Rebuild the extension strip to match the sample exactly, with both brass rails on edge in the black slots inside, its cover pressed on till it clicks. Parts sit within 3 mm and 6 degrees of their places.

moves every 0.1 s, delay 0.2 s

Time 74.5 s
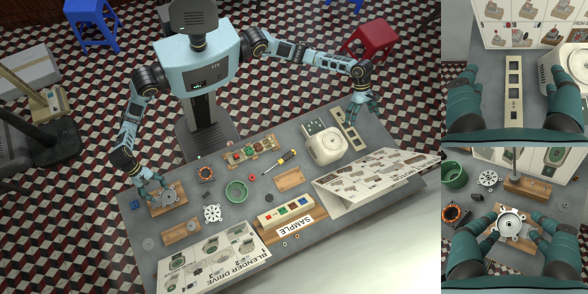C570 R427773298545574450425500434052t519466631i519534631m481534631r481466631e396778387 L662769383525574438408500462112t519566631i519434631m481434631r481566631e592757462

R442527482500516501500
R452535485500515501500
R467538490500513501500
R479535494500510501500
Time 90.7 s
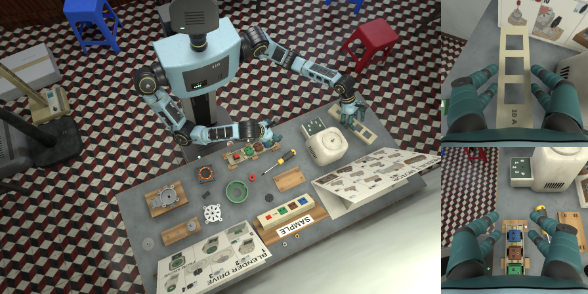C570 R561772366561575527540500408049t519467631i519532631m481532631r481468631e462769366 L662785385551574456435500424051t519533631i519466631m481465631r481535631e583768461

L492476507500475500500m500508499e509491500
L489478509500475500500e511488503
L487480510500475500500r500492499e512486504
L485483511500475500500r500491499e513485504
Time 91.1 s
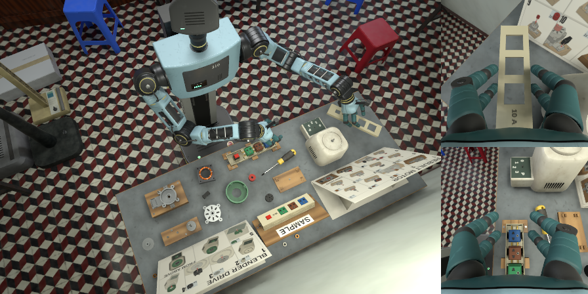C570 R561772366561575527540500408049t519467631i519532631m481532631r481468631e462769365 L661779387560574470455500411051t519533631i519466631m481465631r481535631e585766461

L484485513500475500500m500509499e513484503
L483487514500475500500e513484502
L482488515500475500500r500490499e514483501
L481490514500475500500m500510499e514483499
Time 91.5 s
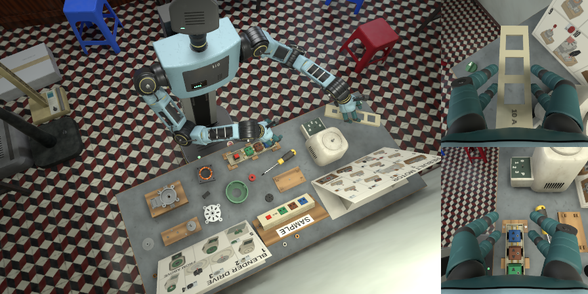C570 R561772366561575527540500408049t519467631i519532631m481532631r481468631e462769366 L655774392566574490485500401051t519533631i519466631m481465631r481535631e588762462

L481491515500475500500e514482497
L481492515501475501500e514482495
L481493516501475501500e511487492
L480493516501475501500m500511499r500489498e508492489
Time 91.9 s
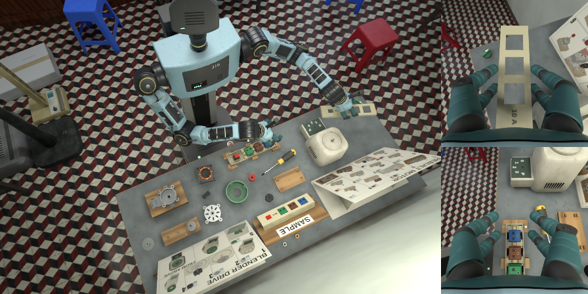C570 R561772366561575527540500408049t519467631i519532631m481532631r481468631e462769365 L650771397567574508513500401051t519533631i519466631m481465631r481535631e592756462

L480494513500476500500e515476495
L483495512500480500500e520461502
L489497509e517464505
L495498507m500512499
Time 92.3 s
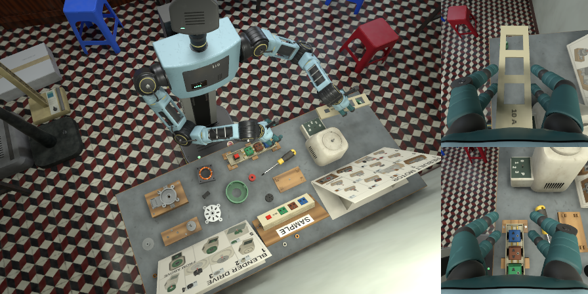C570 R561772366561575527540500408049t519467631i519532631m481532631r481468631e462769366 L644769401563573525537499407051t519533631i519466631m481465631r481534631e597750461

L498499504500498502500
Lr500489498
Lm500513498
hold
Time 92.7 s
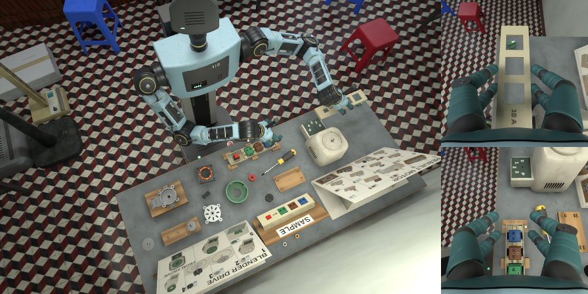C570 R561772366561575527540500408049t519467631i519532631m481532631r481468631e462769366 L644769402562574527540500408051t519533631i519466631m481465632r481534631e599744462

Lr500488499
Lm500513498 B500495500
B500487500
Lm500514498r500487498 B500478500
B500469500
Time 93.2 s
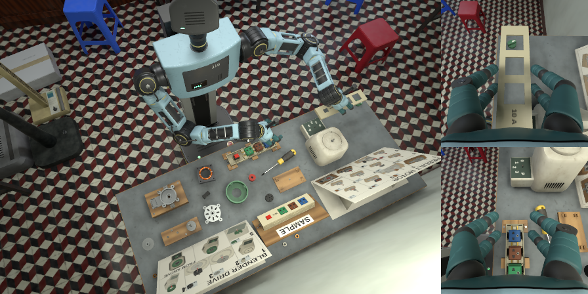C570 R560772366561575527540500408049t519467631i519532631m481532631r481468631e460769365 L642770402561575527540500408051t519533631i519466631m481465631r481535631e597744461

B500460500
Lm500514497 B500452500
Lr500486498 B500445500
B500439500
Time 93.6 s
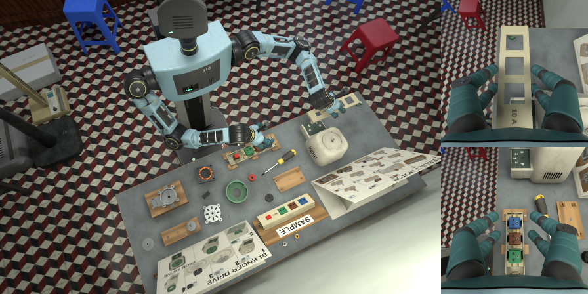C570 R544772359561575527540500408049t519467631i519532631m481532631r481468631e445769358 L627769395561574527540500408051t519533631i519466631m481466631r481535631e582744454

R498499500 B500434500
Lm500514497 B500431500
Lr500485497 B500429500
Lm500515497 B500428500
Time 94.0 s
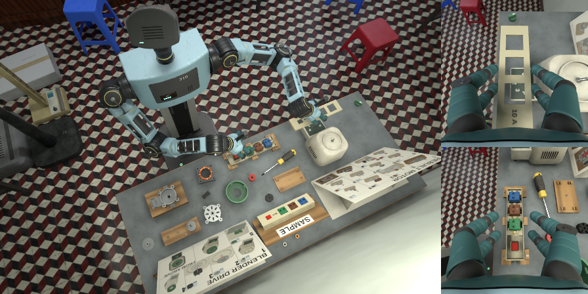C570 R523772350561575527540500408049t519467631i519532631m481532631r481468631e420769347 L606769386561574527540500408051t519533631i519466631m481466631r481535631e558744444

B500428500
Lm500515498 B500430500
Lr500485497 B500433500
Lr500484497 B500437500
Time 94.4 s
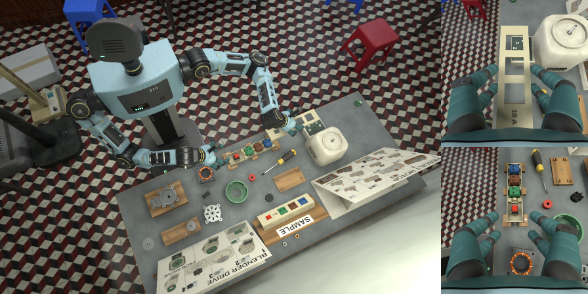C570 R492772336561575527540500408049t519467631i519532631m481532631r481468631e393769335 L574769372561574527540500408051t519533631i519466631m481466631r481535631e530744432

Lm500516498 B500442500
B500449500
B500456500
B499464500
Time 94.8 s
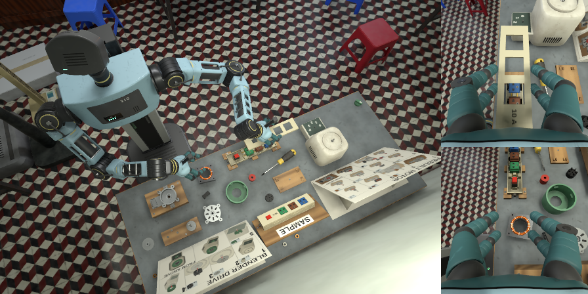C570 R471772327561575527540500408049t519467631i519532631m481532631r481468631e370769326 L554769363561574527540500408051t519533631i519466631m481465631r481534631e507744422

Lm500517497 B499473500
B500482500
Lr500484497
hold
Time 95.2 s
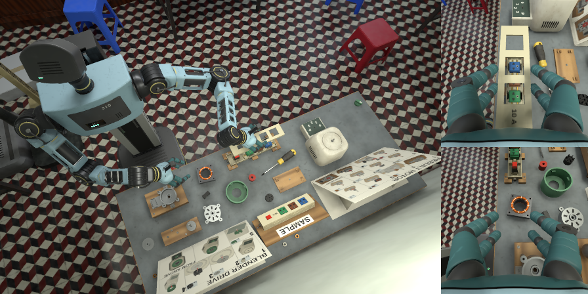C570 R458772322561574527540500408049t519467631i519532631m481532631r481468631e359769321 L541769358562574527540500408051t519533631i519466631m481465631r481534631e496744417

hold
Lm500518497r500483497
hold
hold
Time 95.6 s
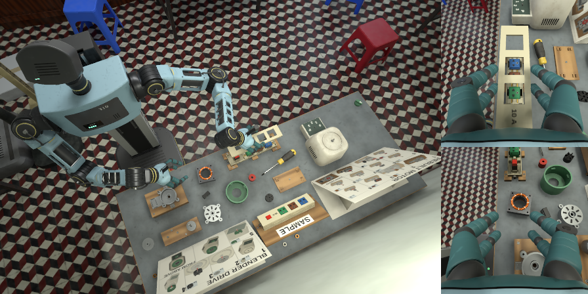C570 R458772322561575527540500408049t519467631i519532631m481532631r481468631e359769321 L541770358561574527540500408051t519533631i519466631m481465631r481534631e496744417

Lm500518496
hold
hold
Lm500519496
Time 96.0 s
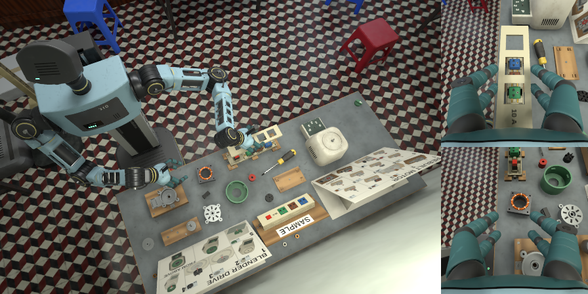C570 R458772321561575527540500408049t519467631i519532631m481532631r481468631e359769321 L540769358561574527540500408051t519533631i519466631m481466631r481534631e496744417

Lr500482497
hold
hold
L499513500e501496502
L498527499e502492504
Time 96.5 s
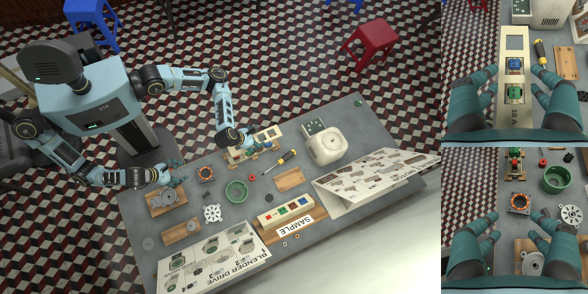C570 R458772321561575527540500408049t519467631i519532631m481532631r481468631e359769321 L540770358561574527540500408051t519533631i519466631m481466631r481535631e496744417

L498539499r500481497e503489504
L498542499m500519496e503490502
L498538500e503493500
L498532500e502496498
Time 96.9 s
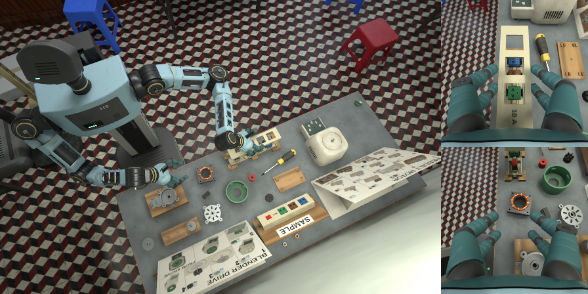C570 R458772321561575527540500408049t519467631i519532631m481532631r481468631e359769321 L540782357561574527540500408051t519533631i519466631m481466631r481535631e497742418

L499522501e502496498
L499513501m500520496r500480496e502495498
L498506501e502495498
L498502500e502495498
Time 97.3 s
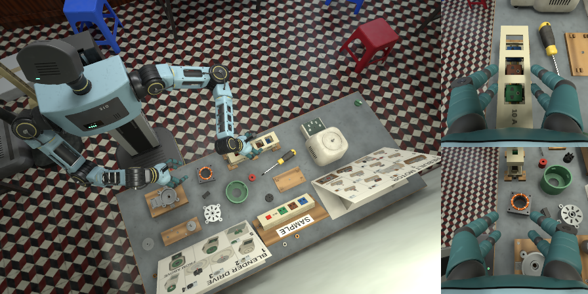C570 R458772321561575527540500408049t519467631i519532631m481532631r481468631e359769321 L540789357561574527540500408051t519533631i519466631m481466631r481535631e497740418

L499500500e502496497
L499499501500499500500
hold
Lr500479496
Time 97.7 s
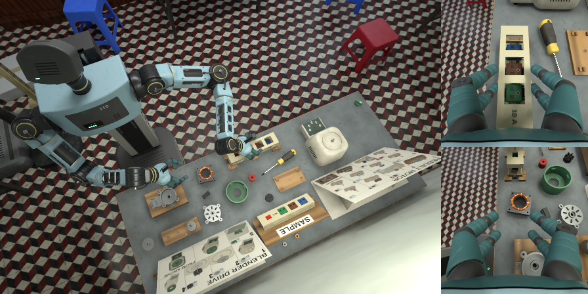C570 R458772321561575527540500408049t519467631i519532631m481532631r481468631e359769321 L540790357561574527540500408051t519533631i519466631m481466631r481535631e498738417

hold
Lr500479495
L498502501
L498508501499501500500m500521496
L498512501r500479495
L498513501499501501500
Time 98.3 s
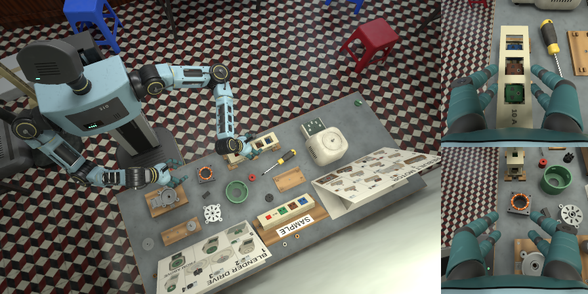C570 R458772321561575527540500408049t519467631i519532631m481532631r481468631e359769321 L540790357561574528541500409051t519533631i519466631m481466631r481534631e498739417

L498512501
L499510501m500521495r500479495
L499508501
L499505501m500522495
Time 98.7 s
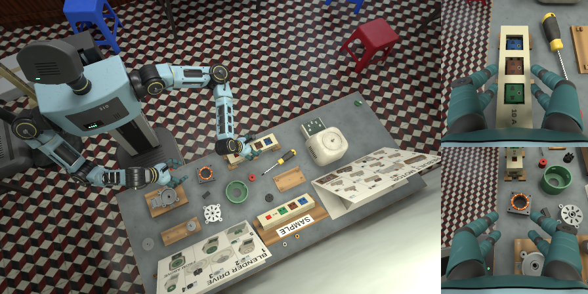C570 R458772321561575527540500408049t519467631i519532631m481532631r481468631e359769321 L540795357561575526540500408051t519533631i519466631m481466631r481534631e497740418

L499503501
hold
Lr500478495
hold
